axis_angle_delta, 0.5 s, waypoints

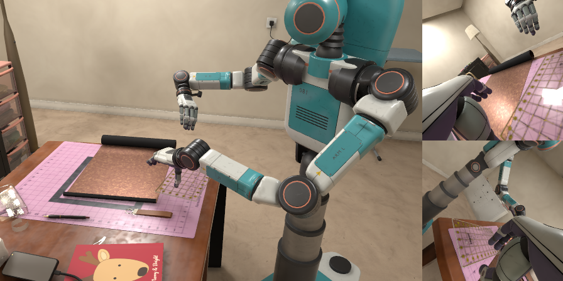R 145 -526 858, 32 28 -91, 20 91 35, 38, tips 15 21 122, 21 74 123, 4 74 123, -12 75 120, -27 76 107. L 379 -319 826, 2 -34 -94, -7 94 -34, 93, tips 15 10 122, 21 -103 119, 4 -105 123, -13 -106 119, -28 -102 98. Camera 926 582 1478, -56 -69 -45, -79 61 4

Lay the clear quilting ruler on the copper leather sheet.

right position: -11.1 0.6 -4.4; rotation: 0.53 0.03 -0.85 33.7; thumb: 0.0 0.0 0.0; index: 0.0 0.0 0.0; middle: 0.0 0.0 0.0; ring: 0.0 0.0 0.0; little: 0.0 0.0 0.0
left position: 0.0 0.0 0.0
